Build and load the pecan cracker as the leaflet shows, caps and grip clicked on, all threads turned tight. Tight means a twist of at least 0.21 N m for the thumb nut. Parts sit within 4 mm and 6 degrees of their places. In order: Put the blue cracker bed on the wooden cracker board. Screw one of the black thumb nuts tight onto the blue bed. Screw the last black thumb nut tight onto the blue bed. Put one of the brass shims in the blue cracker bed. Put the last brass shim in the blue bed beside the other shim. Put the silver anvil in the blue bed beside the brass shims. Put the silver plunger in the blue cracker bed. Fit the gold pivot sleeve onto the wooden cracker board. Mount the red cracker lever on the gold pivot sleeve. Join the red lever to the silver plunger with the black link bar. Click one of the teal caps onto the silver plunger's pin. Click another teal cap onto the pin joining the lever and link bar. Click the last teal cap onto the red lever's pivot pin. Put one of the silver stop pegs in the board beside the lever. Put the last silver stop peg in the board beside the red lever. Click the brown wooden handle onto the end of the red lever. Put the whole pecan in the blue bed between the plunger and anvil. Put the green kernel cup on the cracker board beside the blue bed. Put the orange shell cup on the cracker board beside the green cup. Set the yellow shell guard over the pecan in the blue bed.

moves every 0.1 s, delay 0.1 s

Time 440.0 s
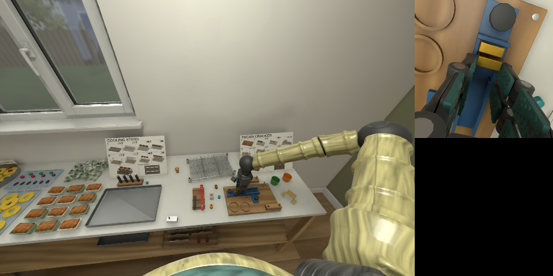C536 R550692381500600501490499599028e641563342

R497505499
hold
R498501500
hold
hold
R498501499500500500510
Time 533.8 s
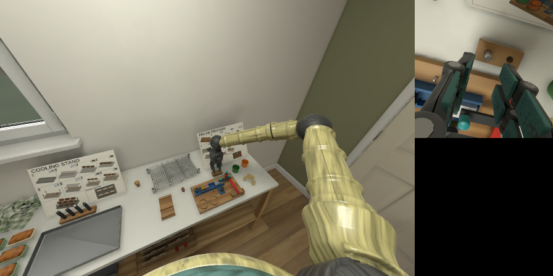C536 R511687419500600499591500540035e605571369

hold
hold
R501507499500501500486
R502515499
R502520499
R501520500
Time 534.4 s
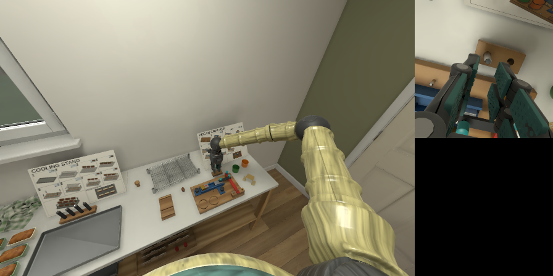C536 R512690419500600500592500540020e604573369

R500517499
R499511499
R499505499
hold
hold
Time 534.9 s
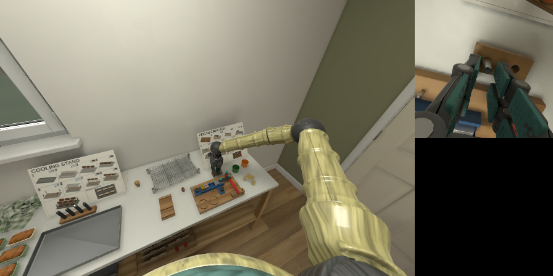C536 R512698419500600500592500540021e602576370

R500500500500500500480
R499500500
hold
hold
hold
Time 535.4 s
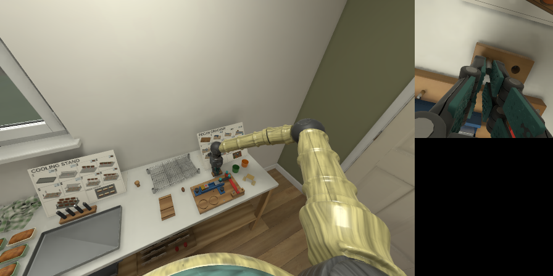C536 R512698419500600500592500540009e602576370

hold
R500491500e503498499
R500482500e507493498
R500474499e509490496
R502468497
R509464491
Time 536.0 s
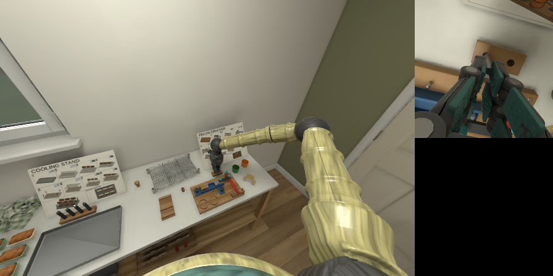C536 R512690419500600500592500540009e604574369

R516462484500499500500
R525468476
R532478470
R535488467
R536495466
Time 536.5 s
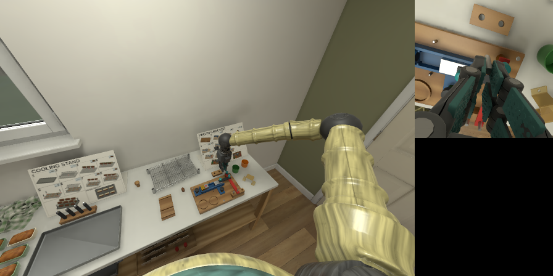C536 R525674407500600501591500540009e620565360

R537500465500500500500e542505467
R538503465
R538505465
R536508467
R532515469499499499500
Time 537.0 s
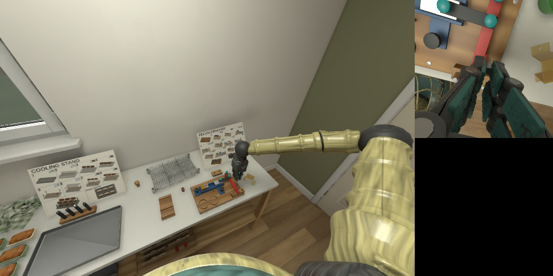C536 R545675389499600501591500540009e642566342

R527519474
R517519483
R508516492500500500500
R502510497
hold
